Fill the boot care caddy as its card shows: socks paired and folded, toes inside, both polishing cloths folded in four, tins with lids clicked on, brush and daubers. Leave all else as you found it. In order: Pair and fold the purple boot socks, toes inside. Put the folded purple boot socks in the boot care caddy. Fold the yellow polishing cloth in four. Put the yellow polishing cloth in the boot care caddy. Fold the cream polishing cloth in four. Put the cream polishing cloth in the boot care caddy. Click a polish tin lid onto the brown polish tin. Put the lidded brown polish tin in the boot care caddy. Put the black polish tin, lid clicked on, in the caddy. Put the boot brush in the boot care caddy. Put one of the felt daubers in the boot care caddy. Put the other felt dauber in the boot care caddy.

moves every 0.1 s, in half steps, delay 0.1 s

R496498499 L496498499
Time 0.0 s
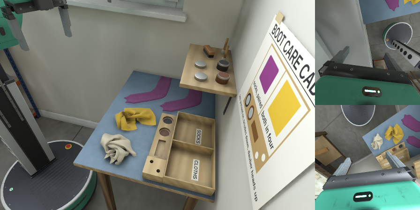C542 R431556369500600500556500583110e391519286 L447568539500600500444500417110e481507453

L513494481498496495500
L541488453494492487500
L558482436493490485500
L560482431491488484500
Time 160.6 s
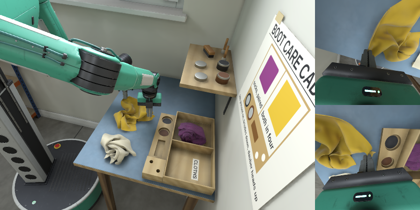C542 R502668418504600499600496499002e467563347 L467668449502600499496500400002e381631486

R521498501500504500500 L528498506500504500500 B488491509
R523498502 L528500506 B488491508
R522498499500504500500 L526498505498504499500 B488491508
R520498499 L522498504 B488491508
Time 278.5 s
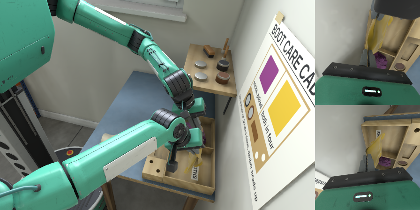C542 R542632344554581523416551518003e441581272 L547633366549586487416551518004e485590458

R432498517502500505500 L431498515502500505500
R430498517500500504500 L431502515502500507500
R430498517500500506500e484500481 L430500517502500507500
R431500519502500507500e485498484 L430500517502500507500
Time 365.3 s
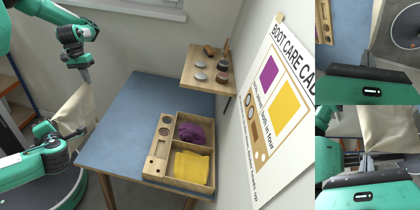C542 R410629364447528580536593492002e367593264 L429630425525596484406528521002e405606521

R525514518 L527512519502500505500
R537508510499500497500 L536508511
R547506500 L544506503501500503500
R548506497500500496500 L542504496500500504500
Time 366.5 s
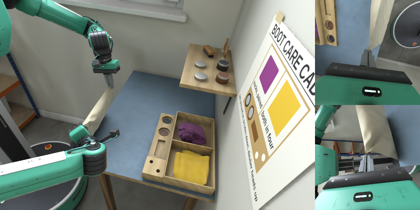C542 R439635364450535579545589490002e384594279 L455635426516598486404518522002e411604518

R543502488496500492500 L540500491501500503500
R543502488497498490500 L538502491
R541504487495498490500 L540502491501500503500
R540504489495496490500 L540502491500500504500
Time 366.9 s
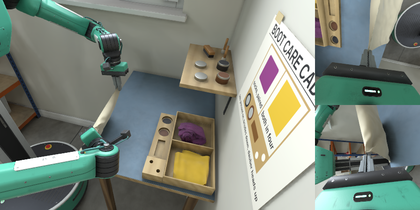C542 R449636362452539578551585489002e390593284 L464636424513598487404516522002e416604513

R542504490493496489500 L538502491500500504500
R542504490493496489500 L539504493501500503500
R543502488494496487500 L539504493501500503500
R540504489495496490500 L537502492501500503500
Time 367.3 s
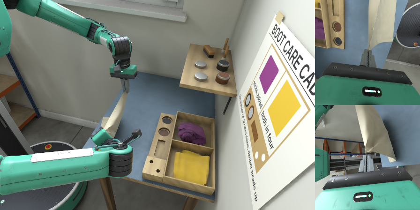C542 R458637360453545576557581487002e397590291 L472637422510599487403513522002e420603507

R531502490495498492500 L528502493501500503500
R519502494496498494500 L518500496
R508500496 L507498498
L500498500500500500500
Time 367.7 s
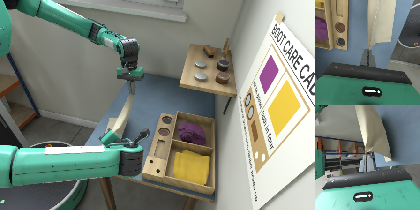C542 R466638358454550573562577486002e402587297 L480638420508599488403511522002e423602503

L498498499
hold
hold
hold
R498506499500498496500 L496506500499498497500
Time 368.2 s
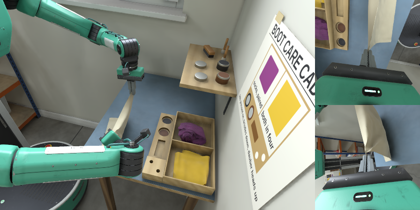C542 R466638358454551573562577486002e402587298 L480638420508599488403511522002e423602503

R499516497498496495500 L494516500500498496500
R499524497496496494500 L492526499500496494500
R499528497496494492500 L492530499499496491500
R499530497497492490500 L491532501497496490500
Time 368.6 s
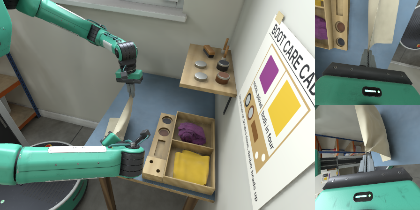C542 R466642358454554571565574486002e403588299 L479643420512598487403515520002e421604503

R500530496495492490500 L489532500497496490500
R499530497495492490500 L489530500498494489500
R497528497495492492500 L489530500498494489500
R497526497495492492500 L487530500500494489500
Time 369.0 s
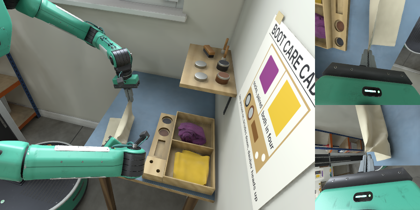C542 R467649358454558567571570488002e404589303 L478649420519597486404522516002e417607506

R497526497493492489500 L485528501500494489500
R497526497493492489500 L481526499499494487500
R495524496495492490500 L480524501497496484500
R490522498495492490500 L478524502499496485500
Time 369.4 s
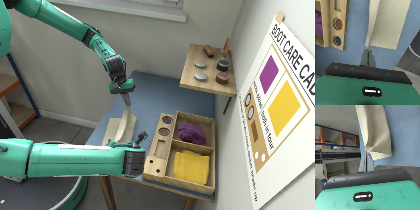C542 R467655357455564562576564489002e405590306 L475656420528595486405530512002e412611508

R487520500495490490500 L476522502499494487500
R485520499495490490500 L474520501499494485500
R485520499493492489500 L474522501499494485500
R484520498493492489500 L474522501499496487500
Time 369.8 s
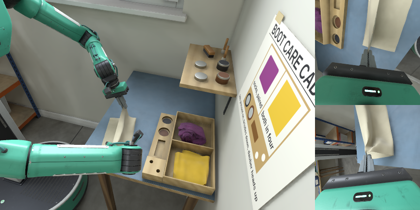C542 R465661357456570556582557493002e404591305 L469662421541590487409542507002e406614511

R483520500495492490500 L474520501499496487500
R481522499495494490500 L474520501499496485500
R479522499496494488500 L474520501501498485500
R477522500496494488500 L472518500500498487500
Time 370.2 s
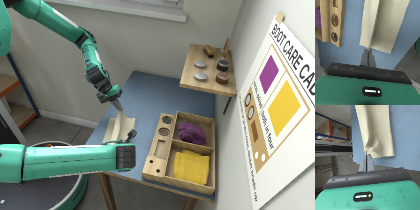C542 R462666357459576550587550495002e401592301 L464667421550586487414551504002e400618513

R477520498495494490500 L474518501499498487500
R481516499496496492500 L478514501500498489500
R485510499496498492500 L485510501500498494500
R492504499
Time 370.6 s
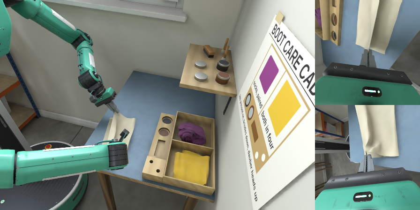C542 R457671357463580547590543497002e398593296 L459671421557581488419558503002e394621514

R496500499
L498498499
hold
hold
R494500500 L494500500499500497500
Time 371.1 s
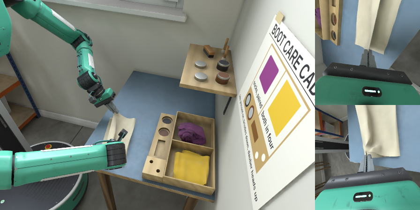C542 R457671357464581546591542497002e397593295 L459671421558581488419558503002e394621514

R490502498 L491502501500500496500
R485506499498500499500 L489506502500500494500
R483508500e496498494 L487508501500500494500
R483510500499500497500 L485508501500502494500
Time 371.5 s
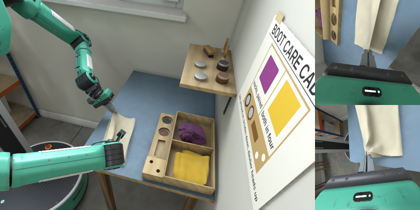C542 R455673357464581546591542497002e396594294 L457673421560579488421561502002e392622515

R484508498 L485508501500502494500
R483510500499500497500 L487510501500500494500
R485510499497500497500 L487510501500500494500
R485510499 L487510501
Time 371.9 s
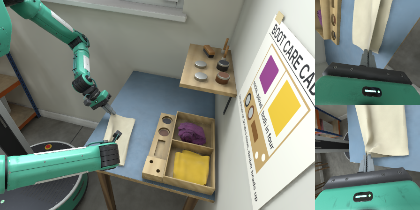C542 R452675357465582545591541496002e395594292 L455675421563576487423564503002e389623516

R485512499499500497500 L487510501500502496500
R487510500 L489508500500502496500
R492504499498500499500 L493506502
R496502499 L496502500501500498500
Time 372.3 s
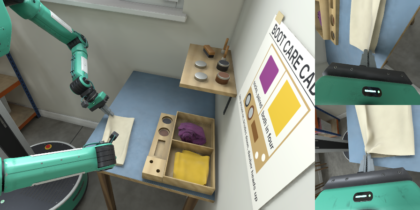C542 R449678358467583544592539496002e393595290 L452677421565574486425566504002e387624516

hold
hold
hold
R498496499498500499512 L499496502500500500512
hold
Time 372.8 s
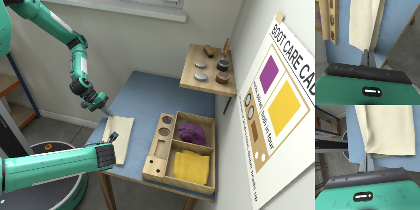C542 R449678357466583544592539495002e393595290 L452678421566574486426567504002e386624516

R498498499 L498498499
hold
R496498500
hold
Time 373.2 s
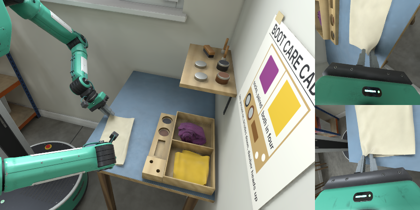C542 R449678357467584543592539495014e393595290 L452678421566574486426567504014e386624516

R493498495501500498506 L494498500500500500504
R492498488 L489496500
R490494481500500500504 L483490500500500500510
R490490475 L477486500
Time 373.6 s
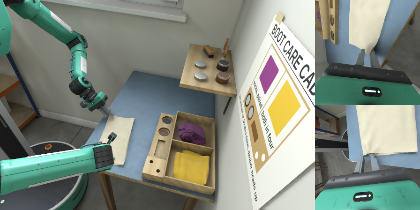C542 R448678356467584543592539495024e392595288 L451677421566574486426567504024e386624516

R494480470 L474478501
R499466474 L477466500
R504454484500498500504 L484458498501500498504
R507448494 L493454495
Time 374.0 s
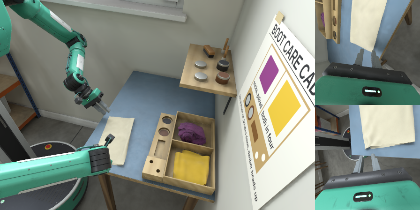C542 R447673350467584543592539495028e390592284 L446671421566574486426567504028e384624518

R507456503 L498464493
R504478501
L499496497
hold
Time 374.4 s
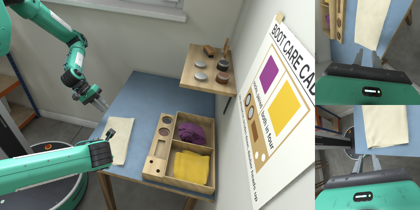C542 R449666350467584543592539496028e391588282 L445666420566574487426567504028e386623518

hold
R502496505496506499514 L499496497497494503514
R511494511492514499500 L501492496491488507500
R518492515487518500500 L503492493488482510500
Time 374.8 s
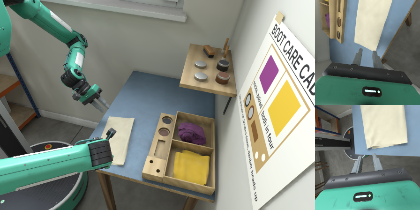C542 R450665351468585542592538492041e391588282 L446665420565575487425566500041e386624517

R521492518483520500500 L503492491485480512500
R521492518481522499500 L504494489485480512500
R522492517483522500500 L503494491485478512500
R521494518484522498500 L502494488485478512500
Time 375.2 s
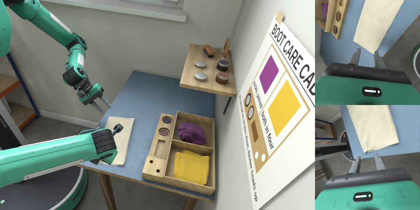C542 R454664354474589537590537475042e395585284 L447664418561578488421559484042e385626513

R521496518482522497500 L503496486487478512500
R519496518481522499500 L504496484487478512500
R518496520483522500500 L504496484485478512500
R519496518483522500500 L504498484485478512500
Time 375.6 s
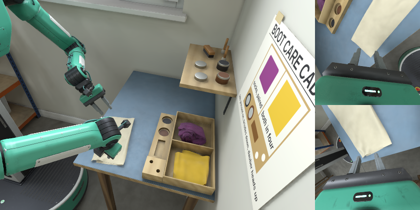C542 R459664358480594527583531453042e399582289 L448663415554583489420547462042e385630507

R518496520484522498500 L502498484485478512500
R516498519482522497500e524484532 L502498484485478512500
R515498518481522499500 L503498482486480510500
R516496519483522500500 L503498482486480510500
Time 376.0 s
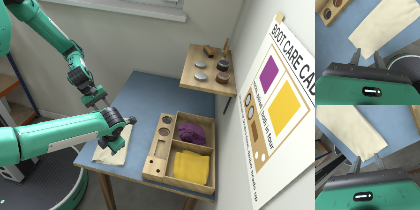C542 R464663363484597517573523436042e404580295 L449663411549586488425534444042e383634501

R514498520483522500500 L503500482485478512500
R514498520487522501500 L503500482489476511500
R513500522491524501500 L501500481494474511500
R511502521493528502500 L503500480496474511500
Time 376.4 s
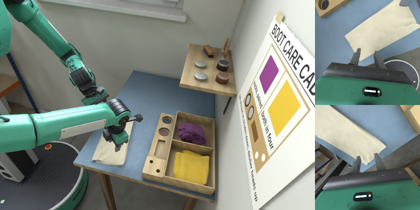C542 R467663367485598510562517424042e409578303 L450664408544589487432523431042e382637494

R511504521492528504500 L501502479496474511500
R511504523492526504500 L502504477496474511500
R510506525493526502500 L502506477496474511500
R510506525493526502500 L500508477496474511500
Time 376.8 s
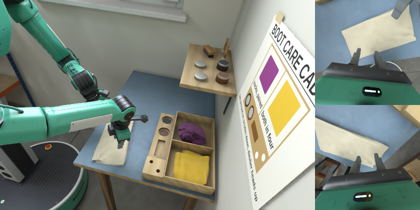C542 R470665372484599507545513411042e411579311 L451665403538592492446515417042e382641483

R511508523492526504500 L501510475497474509500
R511510523490526503500 L501510475497474509500
R508512524491528501500 L499510474496474511500
R508512524493528502500 L500510472496474511500
